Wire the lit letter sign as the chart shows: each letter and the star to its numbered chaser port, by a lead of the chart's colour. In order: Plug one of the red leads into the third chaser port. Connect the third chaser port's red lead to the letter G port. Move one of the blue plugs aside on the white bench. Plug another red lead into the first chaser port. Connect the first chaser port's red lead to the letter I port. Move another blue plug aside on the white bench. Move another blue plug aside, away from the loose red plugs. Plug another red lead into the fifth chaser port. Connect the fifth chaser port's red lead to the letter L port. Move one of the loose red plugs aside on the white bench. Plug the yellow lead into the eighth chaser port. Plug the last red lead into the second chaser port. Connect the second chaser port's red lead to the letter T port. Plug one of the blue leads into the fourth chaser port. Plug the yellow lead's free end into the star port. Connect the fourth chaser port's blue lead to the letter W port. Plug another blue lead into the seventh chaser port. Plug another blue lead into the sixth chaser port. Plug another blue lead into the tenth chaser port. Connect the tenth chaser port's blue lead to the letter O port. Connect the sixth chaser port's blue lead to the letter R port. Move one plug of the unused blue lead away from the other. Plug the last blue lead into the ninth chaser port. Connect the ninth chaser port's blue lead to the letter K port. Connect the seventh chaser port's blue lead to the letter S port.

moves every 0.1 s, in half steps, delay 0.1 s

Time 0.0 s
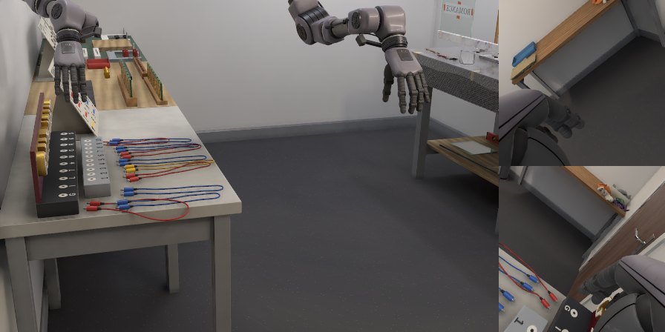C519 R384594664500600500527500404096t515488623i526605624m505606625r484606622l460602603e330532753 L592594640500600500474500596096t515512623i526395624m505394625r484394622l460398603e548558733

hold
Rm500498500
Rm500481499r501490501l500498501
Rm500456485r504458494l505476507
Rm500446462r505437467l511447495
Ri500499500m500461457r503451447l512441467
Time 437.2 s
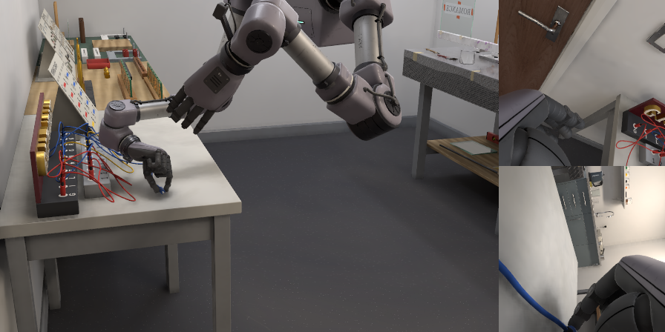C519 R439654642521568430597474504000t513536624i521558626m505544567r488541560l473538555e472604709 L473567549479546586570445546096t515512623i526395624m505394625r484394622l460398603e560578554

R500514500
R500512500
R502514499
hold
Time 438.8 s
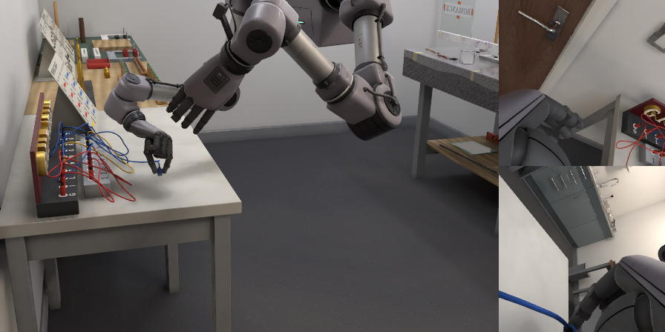C519 R437640649505585447596480478000t514536624i521559626m505544567r488541560l473538554e477605720 L473567549479546586570445546096t515512623i526395624m505394625r484394622l460398603e560578554

R482462545550560490500t501508498i499492498m500501499l500500499
R480468544547564489500m500501498r500501498
R475472543545566490500l500501499
R472474545541568491500l500501499
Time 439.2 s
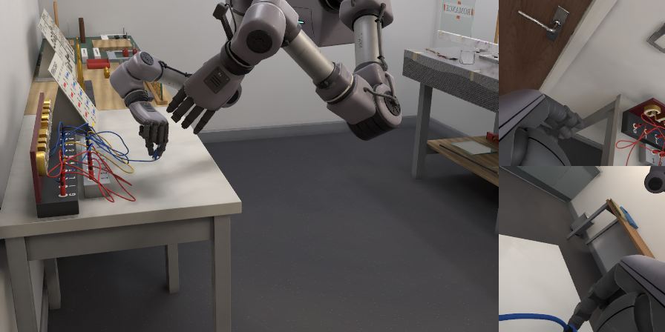C519 R433632660496598482576491435000t513537624i521558626m505544566r488542559l473539553e478605726 L473567549479546586570445546096t515512623i526395624m505394625r484394622l460398603e560578554

R470478547539570490500m500500499
R467478548536572493500
R463480545532572495500
R462482546528572496500
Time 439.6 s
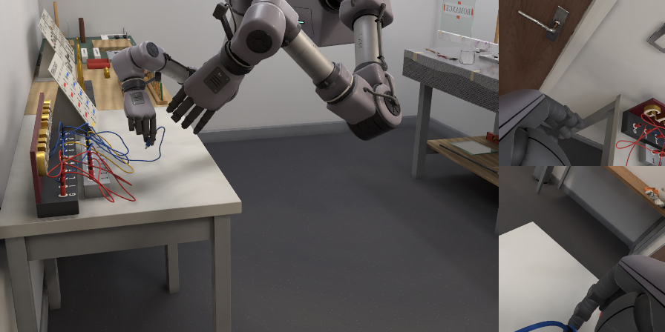C519 R427627671501599512534511407000t513537624i521558626m505545565r488542558l472540552e476603732 L473567549479546586570445546096t515512623i526395624m505394625r484394622l460398603e560578554

R460484549527572499500
R457484552526576501500t502507498i499493498
R457484552522576502500i499492497
R454484555519578506500t502508498
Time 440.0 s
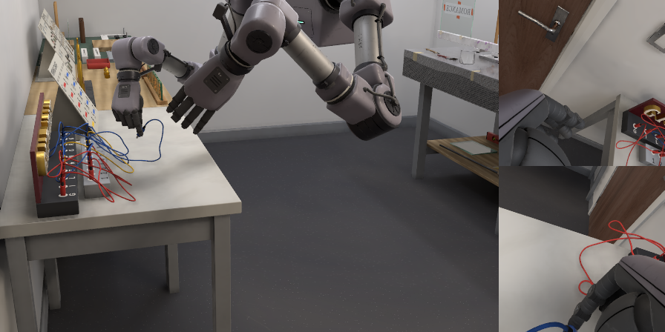C519 R419624681514595527483529406000t513537624i521559626m505544565r488542558l472540552e472600739 L473567549479546586570445546096t515512623i526395624m505394625r484394622l460398603e560578554

R454486555518576508500
R452488556515576512500t502507498
R452488556511574513500
R453488558510574516500
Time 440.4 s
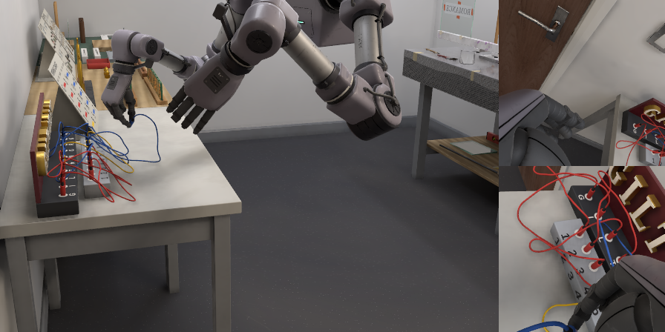C519 R411621692524593528440537429000t513537624i521558626m505544565r488542558l472540552e469595747 L473567549479546586570445546096t515512623i526395624m505394625r484394622l460398603e560578554

R453490558507576519500
R453494558504574522500
R452494560503574525500
R450494561500572528500
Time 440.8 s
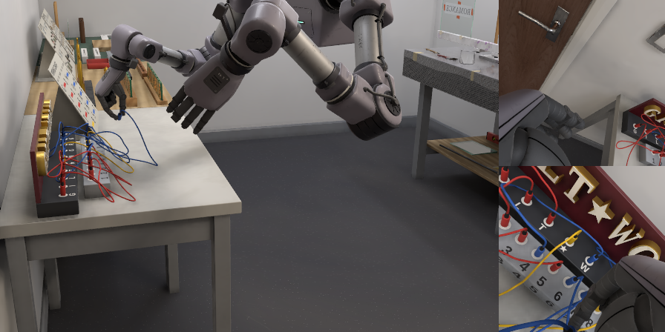C519 R400618705526595518407529479000t513537624i521558626m505544565r488542558l472540552e467589756 L473567549479546586570445546096t515512623i526395624m505394625r484394622l460398603e560578554

R451498558496570529500
R451502558495568532500
R451504558492568535500
R451506558490566536500
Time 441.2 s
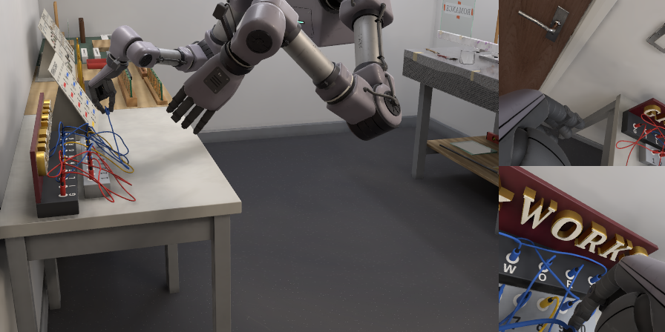C519 R390618715514599507403512523000t513537624i521558626m505544565r488542558l472540552e467585762 L473567549479546586570445546096t515512623i526395624m505394625r484394622l460398603e560578554

R449508559486564537500
R447510558483564540500
R450512555483562540500
R449516553479562542500
